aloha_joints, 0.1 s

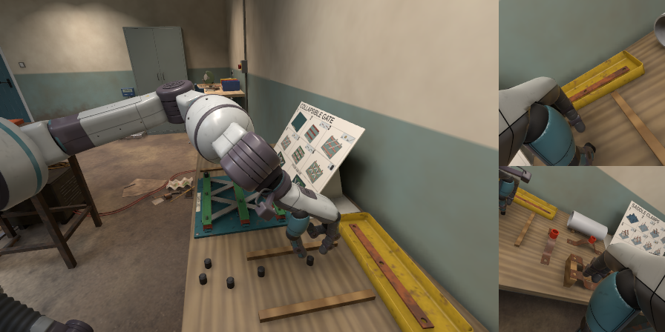R joints 139 58 -76 130 75 -93 71, 630 -172 171, 0 0 -100, 100 0 0, 119, tips 21 -14 152, 30 130 154, 6 130 155. L joints -37 140 74 97 61 -74 82, 894 183 44, 6 2 -100, -94 -33 -7, 14, tips 22 -34 153, 23 -82 155, 9 -55 93. Torso joints 269. Camera 826 -196 424, -16 89 -43, 99 17 -2
[-0.654, 2.436, 1.291, 1.689, 1.059, -1.286, 1.429, 0.11, 0.022, -0.034, 0.153, 0.023, -0.082, 0.155, 0.009, -0.055, 0.093, 2.427, 1.008, -1.335, 2.276, 1.314, -1.617, 1.235, 1.00, 0.021, -0.014, 0.152, 0.030, 0.130, 0.154, 0.006, 0.130, 0.155, 0.269]

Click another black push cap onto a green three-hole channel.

[-0.661, 2.435, 1.285, 1.692, 1.043, -1.274, 1.441, 0.12, 0.022, -0.035, 0.153, 0.023, -0.082, 0.155, 0.009, -0.055, 0.093, 2.426, 1.009, -1.335, 2.276, 1.315, -1.615, 1.234, 1.00, 0.021, -0.014, 0.152, 0.030, 0.130, 0.154, 0.006, 0.130, 0.155, 0.269]
